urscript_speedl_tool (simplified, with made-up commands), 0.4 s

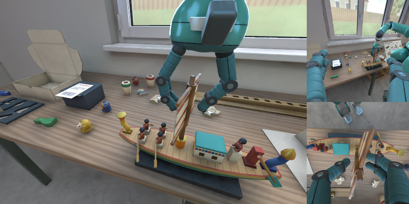R 63 115 178, -3 100 1, -98 -3 21, 34, tips 0 -26 146, 12 25 146, -12 25 147. L -391 -140 -50, 63 11 77, 77 0 -64, 126, tips 0 75 145, 12 -74 147, -12 -74 147. Base. Head -20 33. Camera 292, 0 55 84, 100 0 0

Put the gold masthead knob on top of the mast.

right: speedl(in_tool([-0.016, 0.002, -0.253, -0.01, -0.04, -0.08]), a=5)
right: rq_move(186)
right: set_thumb([0.000, 0.000, 0.000])
right: set_index([0.000, 0.000, 0.000])
right: set_middle([0.000, 0.000, 0.000])
left: speedl(in_tool([0.000, 0.000, 0.000, 0.00, 0.00, 0.00]), a=5)
left: rq_move(0)
left: set_thumb([0.000, 0.000, 0.000])
left: set_index([0.000, 0.000, 0.000])
left: set_middle([0.000, 0.000, 0.000])
set_base([0.000, 0.000, 0.000])
set_head([0.00, 0.00])
